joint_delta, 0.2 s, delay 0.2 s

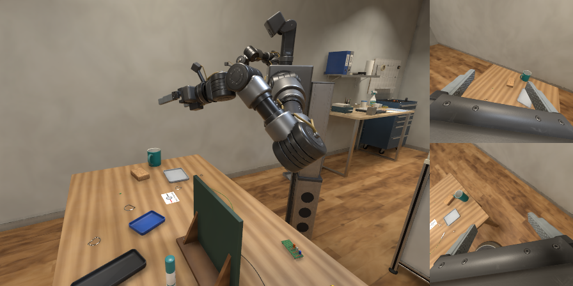R joints 9 111 22 141 -66 7 -34, 415 -416 1304, 61 9 -79, 12 -99 -2, 110. L joints -13 67 52 138 -61 -4 -89, 457 423 1293, 88 -37 -30, -44 -88 -17, 110. Torso joints 863. Base. Camera 172 1180 1397, 17 -94 -30, -98 -19 2

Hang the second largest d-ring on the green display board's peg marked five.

R499502501501501500502500 L500499501500499501499500 B500500380
